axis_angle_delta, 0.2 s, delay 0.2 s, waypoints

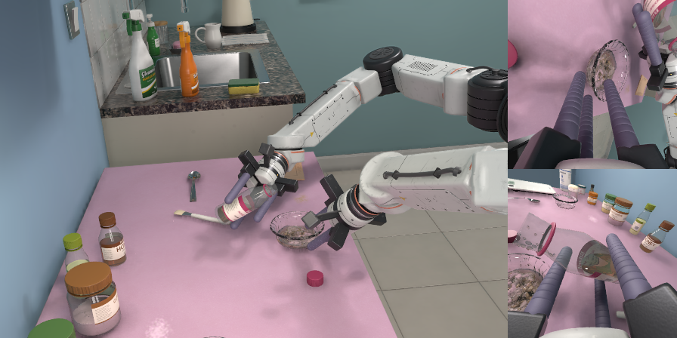R 626 -309 69, 70 68 -22, 48 -22 85, 63. L 500 -216 36, 25 -66 -71, 26 -66 71, 35. Camera 907 662 615, -28 -87 -40, -94 33 -6

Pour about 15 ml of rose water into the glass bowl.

right position: 1.5 1.9 1.7; rotation: 0.59 0.78 -0.23 16.7; gripper: 5.5
left position: -0.5 1.9 2.1; rotation: -0.53 -0.66 0.53 0.2
